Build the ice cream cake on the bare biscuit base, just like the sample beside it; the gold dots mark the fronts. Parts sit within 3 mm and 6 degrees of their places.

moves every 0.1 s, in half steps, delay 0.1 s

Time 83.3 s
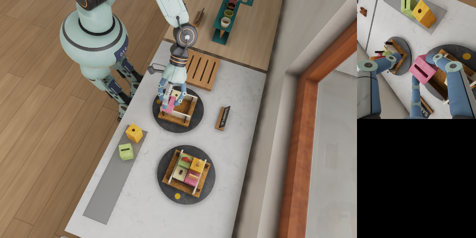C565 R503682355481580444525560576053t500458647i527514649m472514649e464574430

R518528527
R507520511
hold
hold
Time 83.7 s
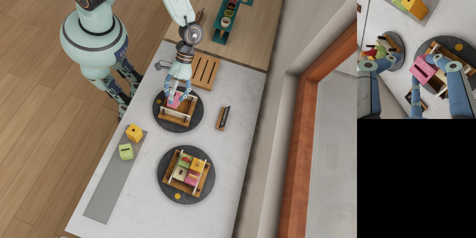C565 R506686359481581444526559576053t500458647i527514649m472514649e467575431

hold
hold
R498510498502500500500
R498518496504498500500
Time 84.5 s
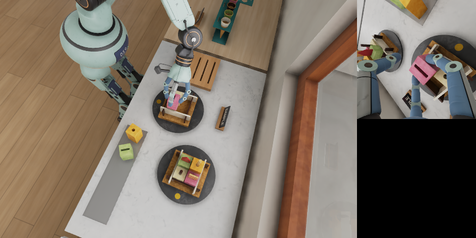C565 R506690359481582445525558578053t500458647i527514649m472514649e469577429

R502508506
R500510502
R500512500
R500514500
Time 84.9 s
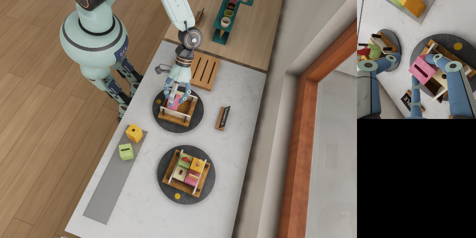C565 R506692359481582445525558578053t500458647i527514649m472514649e470578429

R500510500
hold
hold
hold
R498512500
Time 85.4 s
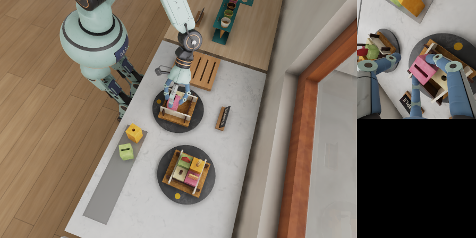C565 R506694359481582445525558578053t500458647i527514649m472514649e471578428

R498524500498502500500
R496528502
R496528502
R498522500
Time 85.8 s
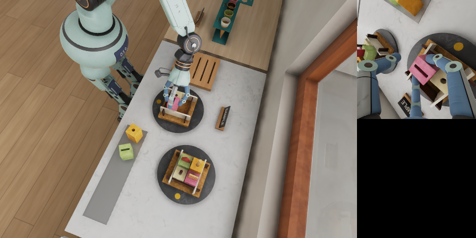C565 R505698359481581445526558577053t500458647i527514649m472514649e472580427

R498514500
R498510500
R500506500
hold
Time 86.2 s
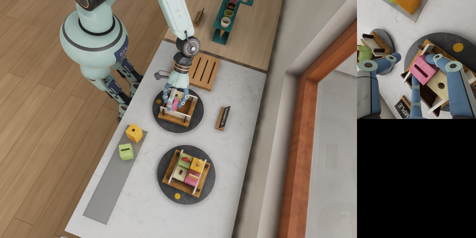C565 R505702359481581445526558577053t500458647i527514649m472514649e474583426

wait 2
Ri496499499m504499499
Ri499500500m501500500
Rt500498500i502501500m498501500
Rt500495500i503502500m496502500
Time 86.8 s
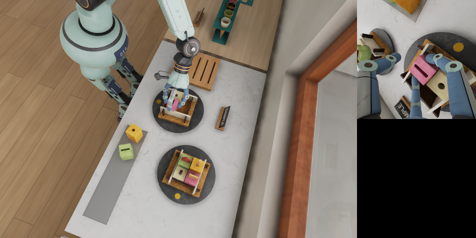C565 R505702359481581445526558577054t500458647i528514649m471514649e474582426

Rt500493500i510507498m489507498
R500496500t500497500i511508497m490508498
R500478500t500503500i507506498m495505498
R498460500500504500500t500506500i502502499
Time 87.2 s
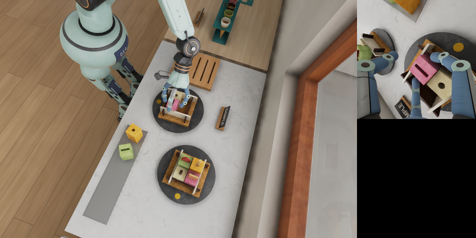C565 R505700359481581445526558577073t500453647i538521647m462521647e473581426

R494464496500524500500i499500500m502500500
R493476489500548500500
R491488483500568502500m501500500
R489492481500578502500i499500500
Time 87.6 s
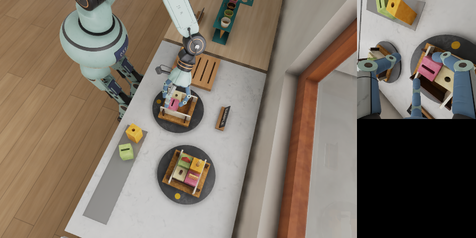C565 R503694358468581451544558568069t500458647i537521647m463521647e473581426

R487492481500580500500
R483492479500580500500
R483494479500582502500
R483496479500582502500
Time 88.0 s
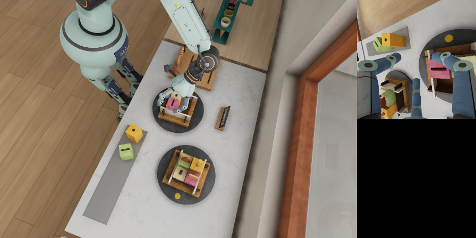C565 R499692355446581478575558531069t500458647i537521647m463521647e478592417

R481496479500580502500
R480496477500580502500
R482496477500580500500
R479496479500580500500
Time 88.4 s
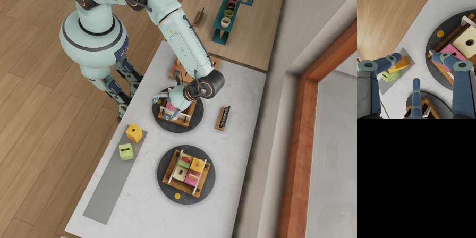C565 R495691351444581518577559475069t500458647i537521647m463521647e478608400

R477496478502580500500
R477498480502580500500
R477498480502580500500
R477496480502580500500
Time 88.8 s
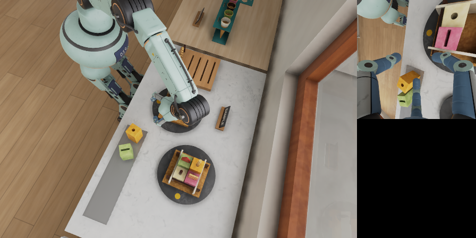C565 R491691348461580545553560440068t500458647i537521647m463521647e472615391

R477496480500580500500
R475498480500582502500
R475498480502582500500
R475498482502580500500
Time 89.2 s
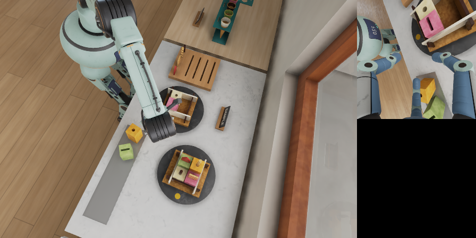C565 R487690343498580560503560420068t500458647i537521647m463521647e457613383

R475496482500580500500
R475496484500580500500
R475498484500582500500
R475498486500580500500
